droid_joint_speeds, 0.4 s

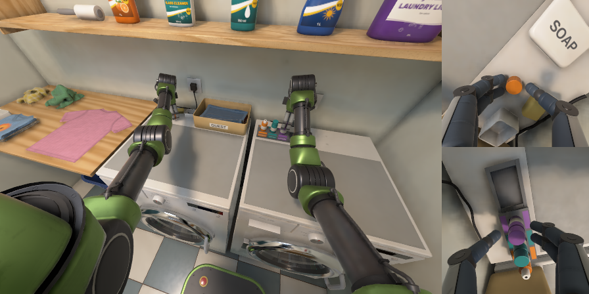R joints -10 60 62 -11 -83 -165, 799 -117 88, -1 -1 -100, -99 13 0, 48, tips 0 -33 146, 12 32 147, -12 33 147. L joints 20 67 36 -14 -66 -158, 799 501 21, 0 0 -100, 76 65 -1, 33, tips 0 26 146, 12 -25 147, -12 -25 146. Torso joints 427. Base. Camera 113 23 583, 66 18 -73, 27 -96 0

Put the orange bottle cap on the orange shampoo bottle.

[0.00, 0.01, 0.00, 0.00, 0.00, 0.00, 0.72, 0.000, 0.016, -0.004, 0.000, -0.011, -0.001, 0.000, -0.011, -0.001, 0.00, -0.01, 0.00, 0.00, 0.01, 0.00, 0.74, 0.000, 0.000, 0.000, 0.000, 0.000, 0.000, 0.000, 0.000, 0.000, 0.000, 0.000, 0.000, 0.000]
